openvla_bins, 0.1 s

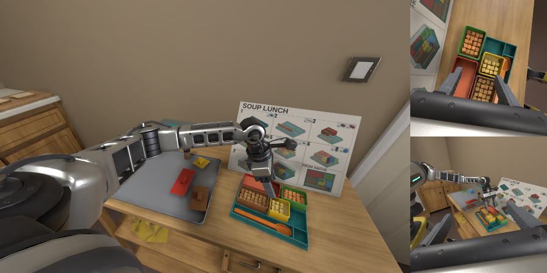R 372 153 55, -61 -31 73, 75 -52 40, 110. L 215 156 492, 43 83 37, -36 53 -77, 66. Base. Head 37 34. Camera 1304, 0 -83 -56

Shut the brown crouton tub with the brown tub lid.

128 128 128 128 128 128 255 105 127 129 129 122 125 152 128 128 128 128 128
